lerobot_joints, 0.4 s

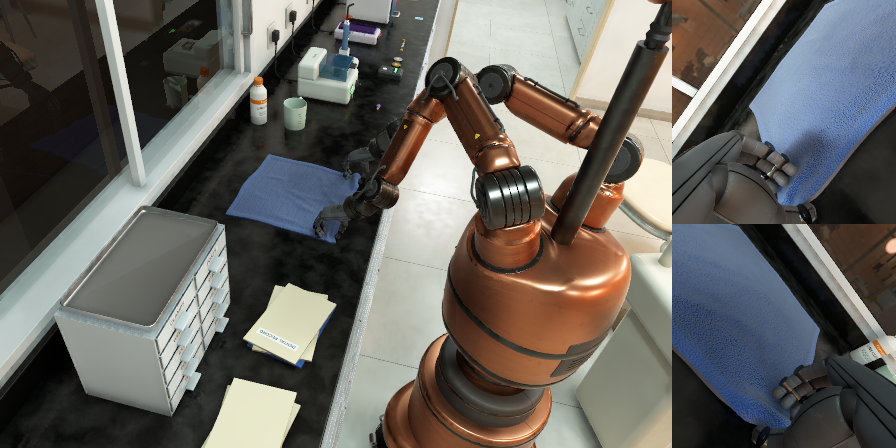R joints -21 80 -4 70 -78 -1 54, 589 138 14, 4 5 -100, 76 65 7, 29, tips 13 17 104, 18 59 105, 3 58 105, -10 58 102. L joints -26 76 -58 129 -5 -41 59, 408 334 14, 6 5 -100, -75 -66 -8, 28, tips 13 -16 104, 18 -57 106, 4 -57 106, -10 -58 102. Torso joints 234. Camera -475 951 964, 62 -44 -65, -53 -85 8
{"right_j1.pos": -20.9, "right_j2.pos": 80.0, "right_j3.pos": -4.1, "right_j4.pos": 69.6, "right_j5.pos": -77.9, "right_j6.pos": -1.4, "right_j7.pos": 53.9, "right_grip.pos": 36, "right_thumb_x.pos": 13.2, "right_thumb_y.pos": 17.1, "right_thumb_z.pos": 104.4, "right_index_x.pos": 17.6, "right_index_y.pos": 58.8, "right_index_z.pos": 105.5, "right_middle_x.pos": 3.5, "right_middle_y.pos": 58.5, "right_middle_z.pos": 105.1, "right_ring_x.pos": -10.4, "right_ring_y.pos": 58.1, "right_ring_z.pos": 102.4, "left_j1.pos": -25.6, "left_j2.pos": 76.2, "left_j3.pos": -58.1, "left_j4.pos": 129.3, "left_j5.pos": -5.3, "left_j6.pos": -40.7, "left_j7.pos": 58.5, "left_grip.pos": 35, "left_thumb_x.pos": 12.8, "left_thumb_y.pos": -16.2, "left_thumb_z.pos": 104.3, "left_index_x.pos": 17.8, "left_index_y.pos": -57.4, "left_index_z.pos": 105.6, "left_middle_x.pos": 3.6, "left_middle_y.pos": -56.9, "left_middle_z.pos": 105.7, "left_ring_x.pos": -10.4, "left_ring_y.pos": -58.3, "left_ring_z.pos": 102.3, "t1.pos": 234.4}

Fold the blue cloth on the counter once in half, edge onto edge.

{"right_j1.pos": -24.2, "right_j2.pos": 80.1, "right_j3.pos": -10.2, "right_j4.pos": 71.0, "right_j5.pos": -72.6, "right_j6.pos": -5.6, "right_j7.pos": 53.6, "right_grip.pos": 19, "right_thumb_x.pos": 12.3, "right_thumb_y.pos": 23.4, "right_thumb_z.pos": 104.5, "right_index_x.pos": 17.6, "right_index_y.pos": 49.6, "right_index_z.pos": 105.6, "right_middle_x.pos": 3.5, "right_middle_y.pos": 50.6, "right_middle_z.pos": 105.1, "right_ring_x.pos": -10.4, "right_ring_y.pos": 48.5, "right_ring_z.pos": 102.5, "left_j1.pos": -26.1, "left_j2.pos": 77.3, "left_j3.pos": -57.6, "left_j4.pos": 130.0, "left_j5.pos": -3.9, "left_j6.pos": -41.5, "left_j7.pos": 58.4, "left_grip.pos": 15, "left_thumb_x.pos": 12.8, "left_thumb_y.pos": -24.6, "left_thumb_z.pos": 104.8, "left_index_x.pos": 17.8, "left_index_y.pos": -48.1, "left_index_z.pos": 105.7, "left_middle_x.pos": 3.6, "left_middle_y.pos": -47.6, "left_middle_z.pos": 105.8, "left_ring_x.pos": -10.4, "left_ring_y.pos": -50.3, "left_ring_z.pos": 102.3, "t1.pos": 234.1}
